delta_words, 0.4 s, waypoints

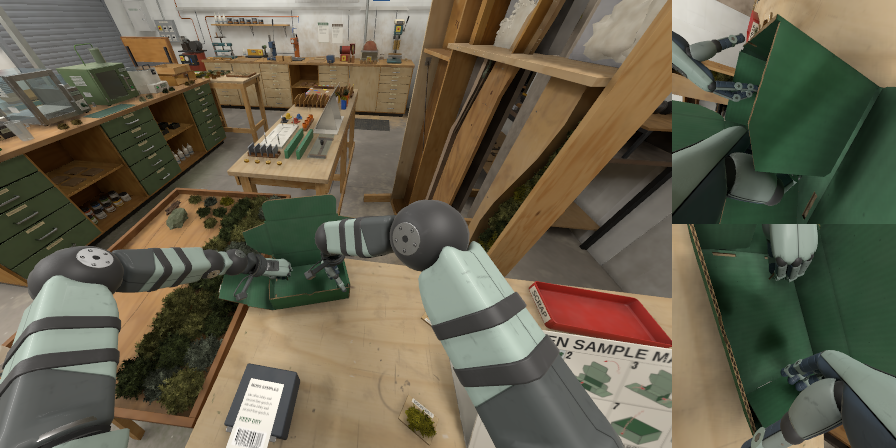R 4 596 383, 36 87 -32, -39 46 80, 76, tips 13 -7 104, 18 82 106, 3 82 105, -10 82 102. L -177 650 437, 0 93 36, -99 6 -14, 0, tips 17 -39 101, 13 -48 105, 2 -41 104, -10 -40 100. Base. Head 0 43. Camera 665, 0 68 73, 100 0 0

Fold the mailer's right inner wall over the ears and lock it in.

R right 14 down 4 away 4 tipaway 1 ccw 16 tipleft 5 close 11t500513502i500499501m500497500r499502500 L left 5 down 23 near 9 tipnear 2 tipleft 1t498482490i503518493m502507496r500500500 B500500500
